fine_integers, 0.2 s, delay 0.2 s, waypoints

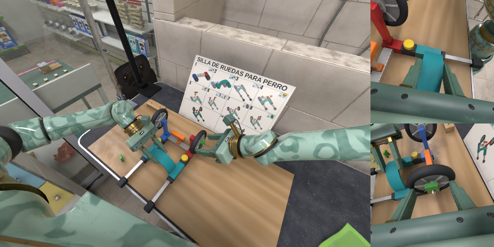R 432 72 132, 19 74 -65, 97 -26 -1, 66. L 349 219 89, -18 -75 -64, -97 24 0, 39. Base. Head 22 50. Camera 134 29 598, 59 24 -77, 38 -93 0
43209,7238,13247,-19522,-14976,-8981,6559,34941,21883,8866,14607,-18563,6844,3945,0,0,0,3853,8759

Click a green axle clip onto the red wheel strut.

42522,5178,16681,-19530,-15024,-8979,6559,34835,21831,8819,14559,-18522,6953,2941,-14,-10,-2,3824,8761
